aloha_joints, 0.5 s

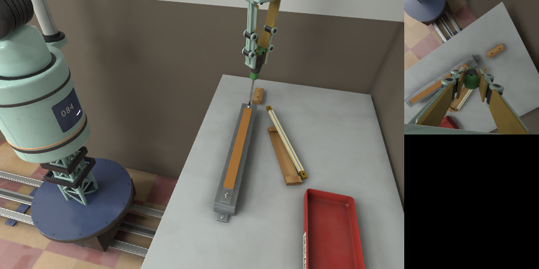R joints -8 32 103 0 46 49, 770 100 222, 0 0 -100, 66 75 0, 32. Torso joints 147. Camera 815 -641 600, -20 70 -68, 96 27 -1
[-0.135, 0.550, 1.791, 0.000, 0.802, 0.856, 0.18, 0.147]

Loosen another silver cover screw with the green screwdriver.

[-0.130, 0.547, 1.797, 0.001, 0.792, 1.683, 0.00, 0.147]
